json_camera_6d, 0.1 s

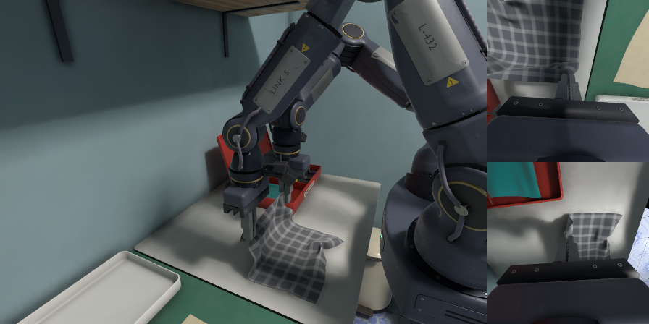R 113 94 713, 4 93 36, 86 15 -49, 2. L 13 151 575, 5 93 36, -51 33 -80, 3. Base. Camera 451, -4 -93 -36
{"right": {"position": [0.113, 0.094, 0.713], "rotation": [0.509, -0.331, 0.795, 0.860, 0.150, -0.489], "gripper": 0.002}, "left": {"position": [0.013, 0.151, 0.575], "rotation": [0.861, 0.145, -0.488, -0.507, 0.331, -0.796], "gripper": 0.003}, "base": [0.000, 0.000, 0.000]}

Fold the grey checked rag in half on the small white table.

{"right": {"position": [0.083, 0.121, 0.742], "rotation": [0.510, -0.328, 0.795, 0.859, 0.154, -0.487], "gripper": 0.000}, "left": {"position": [-0.017, 0.179, 0.605], "rotation": [0.862, 0.151, -0.485, -0.506, 0.335, -0.795], "gripper": 0.006}, "base": [0.000, 0.000, 0.000]}
